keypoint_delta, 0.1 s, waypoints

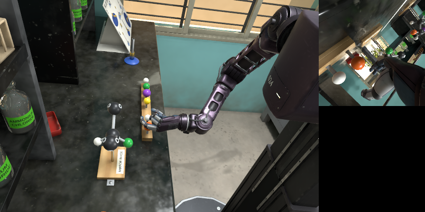R 42 615 632, -80 -5 60, -61 8 -79, 48, tips 12 9 104, 20 69 106, 5 69 106, -8 34 56, -18 32 50. Base. Camera 727, 9 66 74, 99 -13 0

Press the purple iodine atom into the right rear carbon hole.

R495453547531596507516559523
